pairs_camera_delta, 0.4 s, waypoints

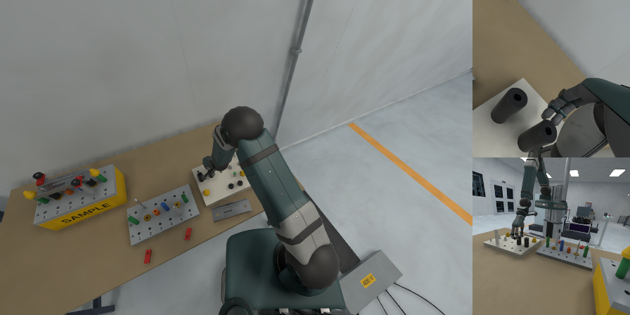R -143 73 954, 0 59 81, -55 -67 49, 43, tips 15 18 125, 24 76 125, 6 76 125. Base. Head 0 54. Camera 898, 0 -59 -81

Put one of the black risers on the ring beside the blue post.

position x=+1 y=-1 z=-1 grip=-13 thumb thumb_x=+0 thumb_y=+7 thumb_z=-1 index index_x=+0 index_y=-6 index_z=+0 middle middle_x=+0 middle_y=-7 middle_z=+0 | base forward=+0 left=+0 turn_left=+0.0
